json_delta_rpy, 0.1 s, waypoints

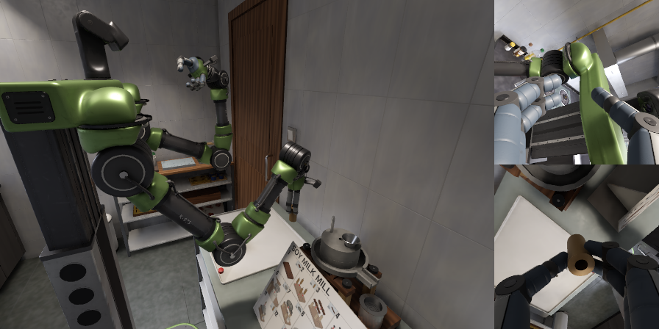R 590 -164 350, -1 0 -100, -69 -73 1, 15, tips 0 -15 143, 12 17 146, -12 18 146. L 280 44 808, -51 -84 -19, -55 14 82, 34, tips 0 26 145, 12 -25 147, -12 -25 147. Base. Camera 155 -781 805, 35 86 -36, 92 -38 -1

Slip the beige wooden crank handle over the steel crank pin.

{"right": {"position": {"x": 81.1, "y": -33.9, "z": 21.4}, "rotation": {"roll": -0.3, "pitch": -0.5, "yaw": -3.9}, "grip": 0.00, "thumb": {"thumb_x": 0.0, "thumb_y": 28.4, "thumb_z": -15.3}, "index": {"index_x": 0.0, "index_y": -27.6, "index_z": -13.9}, "middle": {"middle_x": 0.0, "middle_y": -28.1, "middle_z": -13.4}}, "left": {"position": {"x": -0.2, "y": 0.0, "z": 0.0}, "rotation": {"roll": 0.0, "pitch": 0.3, "yaw": -0.2}, "thumb": {"thumb_x": 0.0, "thumb_y": 0.1, "thumb_z": 0.0}, "index": {"index_x": 0.0, "index_y": 0.3, "index_z": -0.1}, "middle": {"middle_x": 0.0, "middle_y": -0.4, "middle_z": 0.1}}, "base": {"forward": 0.2, "left": -0.1, "turn_left": 0.0}}
